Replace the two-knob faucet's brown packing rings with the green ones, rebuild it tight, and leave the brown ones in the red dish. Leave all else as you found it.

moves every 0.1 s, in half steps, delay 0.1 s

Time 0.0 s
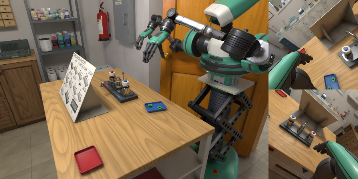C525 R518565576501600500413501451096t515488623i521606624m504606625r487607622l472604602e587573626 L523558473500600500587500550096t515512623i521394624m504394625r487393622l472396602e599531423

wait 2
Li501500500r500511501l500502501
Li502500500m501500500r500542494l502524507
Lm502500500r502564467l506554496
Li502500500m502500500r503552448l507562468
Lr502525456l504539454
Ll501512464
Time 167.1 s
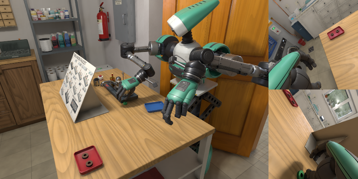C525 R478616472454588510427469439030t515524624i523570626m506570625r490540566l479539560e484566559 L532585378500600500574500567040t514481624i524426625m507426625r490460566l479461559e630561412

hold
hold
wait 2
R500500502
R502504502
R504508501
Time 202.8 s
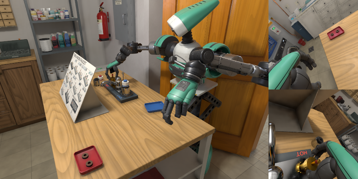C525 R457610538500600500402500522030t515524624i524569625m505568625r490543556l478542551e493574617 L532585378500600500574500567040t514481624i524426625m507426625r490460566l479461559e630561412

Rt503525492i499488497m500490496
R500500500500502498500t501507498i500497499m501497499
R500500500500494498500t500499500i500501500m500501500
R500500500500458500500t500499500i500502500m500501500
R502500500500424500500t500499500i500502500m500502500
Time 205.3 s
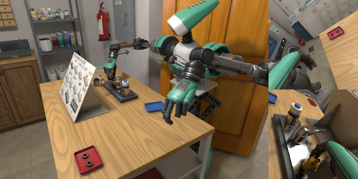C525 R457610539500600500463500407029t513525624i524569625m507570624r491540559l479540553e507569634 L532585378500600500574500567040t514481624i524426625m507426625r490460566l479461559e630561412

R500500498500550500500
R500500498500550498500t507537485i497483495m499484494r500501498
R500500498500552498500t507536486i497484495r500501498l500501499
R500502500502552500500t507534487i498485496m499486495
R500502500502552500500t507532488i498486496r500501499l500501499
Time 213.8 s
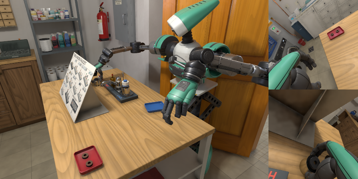C525 R425618549500600500404500473044t515518624i524576625m506577625r490540565l479539559e500574626 L532585378500600500574500567040t514481624i524426625m507426625r490460566l479461559e630561412

R502494500t501513498i499492499m500492499r500500497l501500497
R502478500
R504454500r500500497l500500498
R518428496500498500500t500513498r500500497l500500498
R533412490500494500500
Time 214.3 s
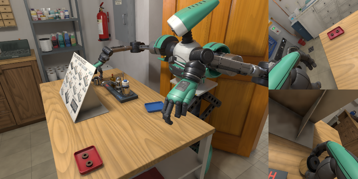C525 R425614549500600500404500473042t515518624i523575625m506576625r490540561l479539555e499573626 L532585378500600500574500567040t514481624i524426625m507426625r490460566l479461559e630561412

R550410484500490500500r500501498l500501498
R564416480500488500500
R572422477500488500500
R575426475500486500500r500501499l500501499
R577434474500486498500
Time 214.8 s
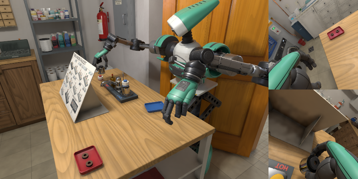C525 R439591545499600500406499465042t515518624i523575625m506576625r490540558l479540552e500569627 L532585378500600500574500567040t514481624i524426625m507426625r490460566l479461559e630561412

R575444475502486498500
R560458481502490498500r499501499l500501499e493486493
R541470487500492500500
R521484493
Rr500502499
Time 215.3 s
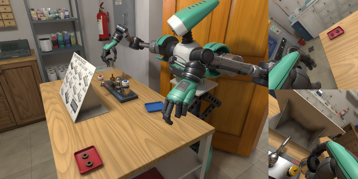C525 R457577539499600500411499455042t515518624i523575625m506576625r490542556l478542551e499566625 L532585378500600500574500567040t514481624i524426625m507426625r490460566l479461559e630561412

R500500500500500498500
hold
R500502500
R500522500
R500546498
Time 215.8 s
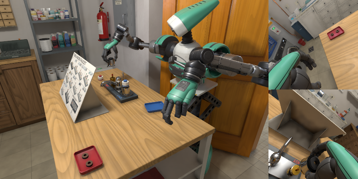C525 R457578538500600500411500455042t515518624i523575625m506576625r490543556l478542551e499566626 L532585378500600500574500567040t514481624i524426625m507426625r490460566l479461559e630561412

R500572498500500498500
R500586498
R500576500
R500554502
R502528502
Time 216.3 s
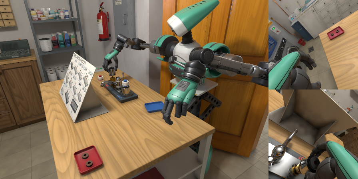C525 R457596538501600500411501455042t515518624i523575625m506576625r490543556l478542551e502569629 L532585378500600500574500567040t514481624i524426625m507426625r490460566l479461559e630561412

hold
R500498500
hold
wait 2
R500502500
R500506500
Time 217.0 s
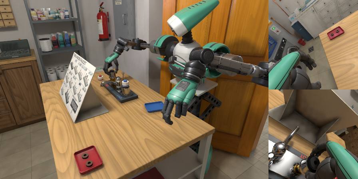C525 R457599538501600500411501454042t515518624i523575625m506576625r490543556l478542551e503569630 L532585378500600500574500567040t514481624i524426625m507426625r490460566l479461559e630561412

R500510500
R500510500
R500510500
R500510500
R500512500
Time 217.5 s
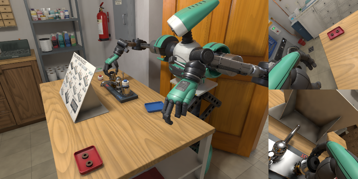C525 R457602538501600500411501454042t515518624i523575625m506576625r490543556l478542551e504569631 L532585378500600500574500567040t514481624i524426625m507426625r490460566l479461559e630561412

R500512500
R500498500
hold
hold
hold
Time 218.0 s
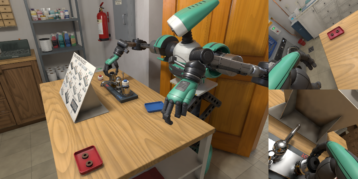C525 R457603538501600500411501454042t515518624i523575625m506576625r490543556l478542551e504570630 L532585378500600500574500567040t514481624i524426625m507426625r490460566l479461559e630561412

hold
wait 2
R500504502t502514498
R500508502
R500510500
R500512500
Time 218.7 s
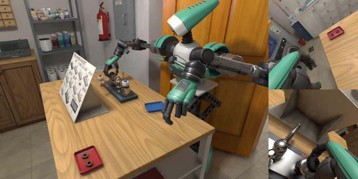C525 R457604538501600500411501454042t516518624i523575625m506575625r490543556l478542551e504570631 L532585378500600500574500567040t514481624i524426625m507426625r490460566l479461559e630561412

R500512500
R500510502
R500510502
R500510500
R500510500t499514497
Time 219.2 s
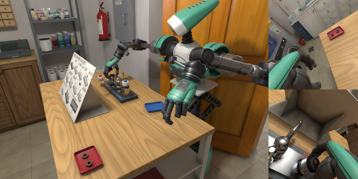C525 R457607538501600500411501454042t516518624i523575625m506575625r490543556l478542551e504570631 L532585378500600500574500567040t514481624i524426625m507426625r490460566l479461559e630561412

R500510500
R500510502
R500512502
R498512502
R498508502
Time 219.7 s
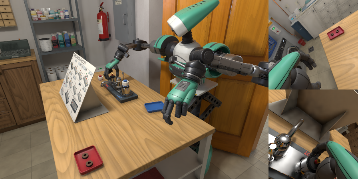C525 R457610538501600500411500454042t515517624i523574625m506575625r490543556l478542551e505570632 L532585378500600500574500567040t514481624i524426625m507426625r490460566l479461559e630561412

R500498500
hold
hold
hold
hold
hold
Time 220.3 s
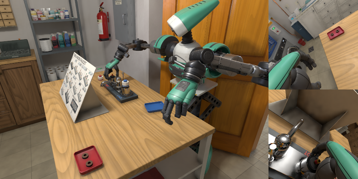C525 R457610538501600500411500454042t515518624i523575625m506575625r490543556l478542551e505570631 L532585378500600500574500567040t514481624i524426625m507426625r490460566l479461559e630561412

R498498502t500507499i500497500m500497499
Rt500501500i500500501m500500501
R498496500t500499500i500501500m500501500
R500496500t500499500i500502500m500502500
R500492500t500498500i500502499m500502499
R500486500t500498500i500503500m500503500
R500474500t500491500i500508500m500508500r500498504l500499503
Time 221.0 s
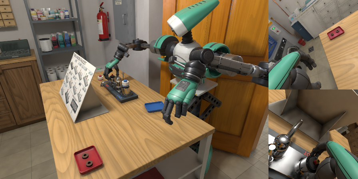C525 R457609538501600500411501454047t515515624i524577625m507578625r490543556l478542551e505570631 L532585378500600500574500567040t514481624i524426625m507426625r490460566l479461559e630561412

R502458500t500493500i500508500m500508500r500499503
R502436500r500498507l501498506
R497424506500502500500i500503500r500499504l500499504
R478442531500508500500r500500504l500500503
R458474555500516502500r500500502l500500502
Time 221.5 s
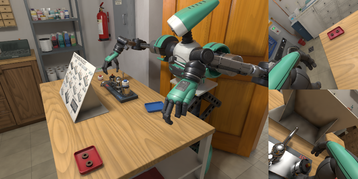C525 R456595539501600500411500455063t515508624i524585625m507586625r490541562l478540556e503569630 L532585378500600500574500567040t514481624i524426625m507426625r490460566l479461559e630561412

R446502569500520502500r500500502
R444520571500520500500r500500502
R446532569500520500500r500500502l501500501
R446538569502518500500r500499501
R448540569502518502500r500499501
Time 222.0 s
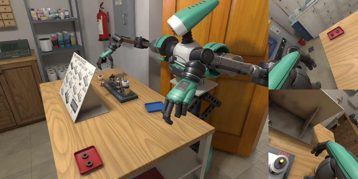C525 R443596556500600500404500471064t515507624i524586625m507586625r490541565l478540558e510566636 L532585378500600500574500567040t514481624i524426625m507426625r490460566l479461559e630561412

R448540567500520502500l500499501
R451540562500518500500
R455536558500516500500
R465526545500514502500
R477518529500510502500
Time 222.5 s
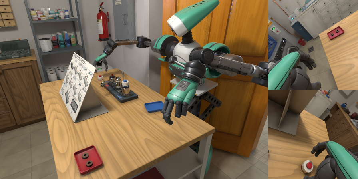C525 R429608576500600500401500488064t515507624i524586625m507586625r490540566l478539560e514565639 L532585378500600500574500567040t514481624i524426625m507426625r490460566l479461559e630561412

R490508513
hold
hold
hold
hold
R503510494t500503500i500497500m500497500
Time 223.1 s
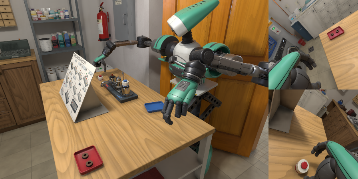C525 R427610578500600500400500491064t515507624i524586625m507586625r490540566l478539560e514565639 L532585378500600500574500567040t514481624i524426625m507426625r490460566l479461559e630561412

R504524487t500509500i500496500
R503540490t500502500i500498500m500498500
R501548496t500509500i500496500m500496500r500500499l500500499
R500544500t501520497i499489499m500489498r500500497l501501498
R500532500t500504500i500495500m500496500r500500501l501500500
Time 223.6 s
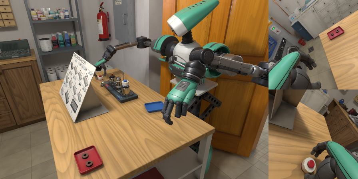C525 R427619576500600500400500491052t515515624i524582625m507582625r490540566l478539559e513566639 L532585378500600500574500567040t514481624i524426625m507426625r490460566l479461559e630561412

R500516500500502500500t500502501i500493501m500494501r500500501
Rt500502500i500497500m500498500l500500501
Rt502522495i499489498m499489497r500500498l500501498
Rt503536487i498483495m499484494r500500497l500500497
Rt504537485i498482495m499482494l501500497
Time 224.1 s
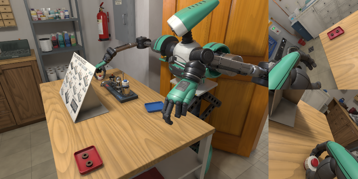C525 R427622576500600500400500492034t516525624i523573625m506575624r490540565l479540558e513567638 L532585378500600500574500567040t514481624i524426625m507426625r490460566l479461559e630561412

Rt503537485i498480495m500480494r500500497l501500498
Ri498479495r500500497l501501498
Rm500480494l500500498
R502488500i498481494r500500497l500500498
R504470498t504536485i498482495m499481494l500500498
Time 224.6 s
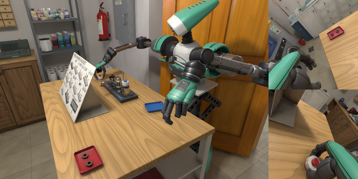C525 R427622576500600500400500492031t515526624i524571625m506573625r490540561l479540554e513567638 L532585378500600500574500567040t514481624i524426625m507426625r490460566l479461559e630561412

R512450486500498500500t503533487i498484496m500483495r500501497l500501498
R526438467500490500500t503532488i498485496m500484495l500501498
R540432451500484500500t503530489i498486496m500485495
R549434442500482498500t503528490i498487496r499501499l500501499
R553438437500480498500t502527491i498487497m499486496r499501499
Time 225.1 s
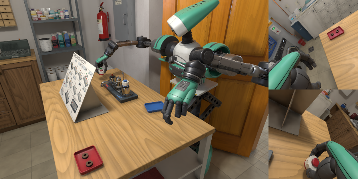C525 R434607568500600500401500484032t515525624i524571625m506573625r491541557l479541552e513566638 L532585378500600500574500567040t514481624i524426625m507426625r490460566l479461559e630561412

R552442435500478500500l500501499
R552442435500480500500m500486495r500501499
R554444435500480498500e469504476
R552450435500480498500r500502499e469500474
R552456435500480500500t503529489i498486496m500485495
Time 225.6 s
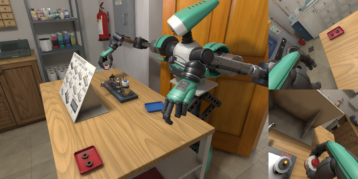C525 R449590548500600500407500464032t515525624i524571625m506573625r490542556l478542551e505567632 L532585378500600500574500567040t514481624i524426625m507426625r490460566l479461559e630561412

R546466444500482500500t503530489
R533474460500486498500
R519484475500492498500t503531488i497485496m499484494
Rt503532488
hold
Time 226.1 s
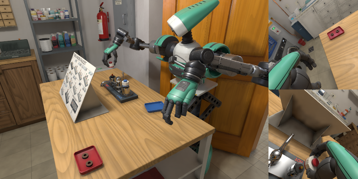C525 R457584538500600500411500454032t515525624i524571625m506573625r490543556l478542551e500567627 L532585378500600500574500567040t514481624i524426625m507426625r490460566l479461559e630561412

hold
R504520500498500500500t503534487i499484496m500483495
R508540497
R506548497
R502542500t503533487m500483494
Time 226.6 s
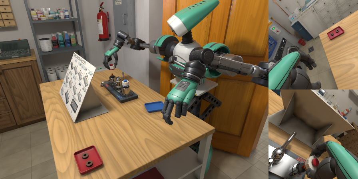C525 R458590538500600500411500454031t515526624i524571625m506573625r490543556l478542551e501568628 L532585378500600500574500567040t514481624i524426625m507426625r490460566l479461559e630561412

R502526500t503532488
Rt503531488i498485496m500484494
R500500500
Rt503530489m500485495
Rt503534487i497483496m500483494
R500504500t504537484i497482495m500481493
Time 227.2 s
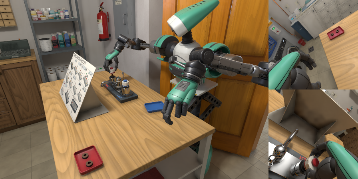C525 R458594538500600499411500454031t515526624i524571625m506573625r490543556l478542551e503569630 L532585378500600500574500567040t514481624i524426625m507426625r490460566l479461559e630561412

R500508500
R500510502
R500510502t504537484i498481494
R500510500
R500512500
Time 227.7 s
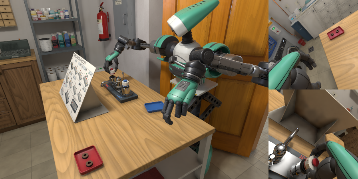C525 R458597538500600499411500454031t515526624i524571625m507573625r490543556l478542551e503569630 L532585378500600500574500567040t514481624i524426625m507426625r490460566l479461559e630561412

R500514500
R500512500
R500510500
R500508500
R500510500
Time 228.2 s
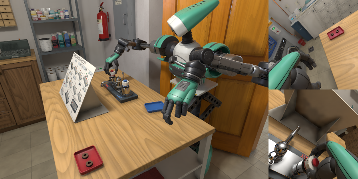C525 R458600538500600499411500454031t515526624i525570625m507573625r490543556l478542551e504569631 L532585378500600500574500567040t514481624i524426625m507426625r490460566l479461559e630561412

R500512502
R500516502
R498520500
R498524500
R498528502
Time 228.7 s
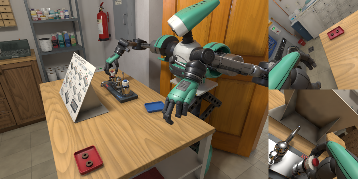C525 R458601538499600499411499454030t515526624i524570625m507573624r490543556l478542551e504569631 L532585378500600500574500567040t514481624i524426625m507426625r490460566l479461559e630561412

R498532502
R498536500
R498540500
R496502500502500498500
hold
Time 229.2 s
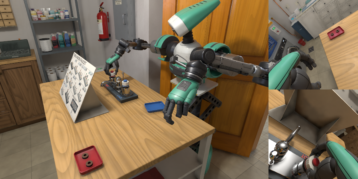C525 R458601538498600499411498454030t516526623i524570624m507573624r490543556l478542551e504570631 L533585378500600500574500567040t514481624i524426625m507426625r490460566l479461559e630561412

hold
Ri497484496m499483495
hold
hold
R498502502
R498498502 L498502500
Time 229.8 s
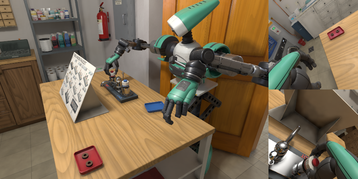C525 R458601538499600499411499454030t516525624i524570625m506572624r490543556l478542551e504570631 L532585378500600500574500567040t514481624i524426625m507426625r490460566l479461559e630561412

R498492502500502498500
R498488502
hold
R500498502
hold
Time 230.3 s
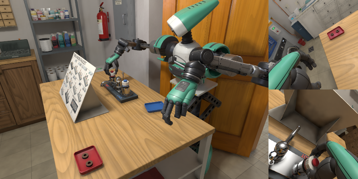C525 R458601538500600499411500455031t516525624i524570625m506573625r490543556l478542551e504570631 L532585378500600500574500567040t514481624i524426625m507426625r490460566l479461559e630561412

hold
Ri498482494m499481493
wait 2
R498496502t502526491i498489497m500488496
Rt500506499i499497500m500497500
R498494502t500499500i500501500m500501500
R498492502t500499500i500501500m500501500
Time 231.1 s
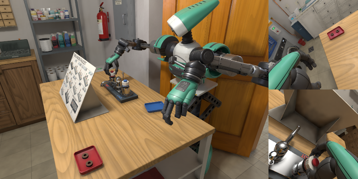C525 R458601538500600499411499455033t515524624i525571625m506573625r490543556l478542551e504570631 L532585378500600500574500567040t514481624i524426625m507426625r490460566l479461559e630561412

R498490502t500499500i500502500m500502500
R500484502500500500500m500501500
R502472500t500496500i499504500m500505500r500499501l500500501
R502462500t499488500i499511500m500510500r500498504l500498504
R502444502t499483500i499516500m500515500r500499503l500499503
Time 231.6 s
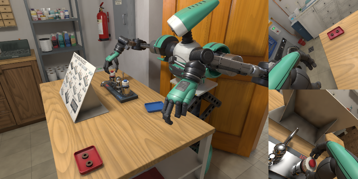C525 R458595538500600499411499455045t515518624i524577625m506580625r490542557l478541552e503569630 L532585378500600500574500567040t514481624i524426625m507426625r490460566l479461559e630561412

R508428503t500482500i500518500m500517500r500498506l501498505
R521420507t500487500r500499504l500500503
R534420514502500500500t500493500i500505500m500505500r500500504l500500503
R540426517m500499500r500500502l500500502
R540434517r500499503
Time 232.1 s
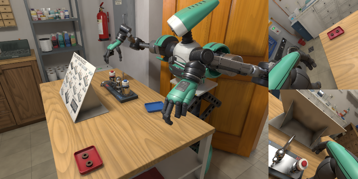C525 R463576540500600500411499455081t515499624i524595625m506596625r490541563l478540557e500567627 L532585378500600500574500567040t514481624i524426625m507426625r490460566l479461559e630561412

R532450512502498498500m500499500r500500502l501500501
R521468507r500500502l501500501
R509484505r500500501
hold
Rl500499501
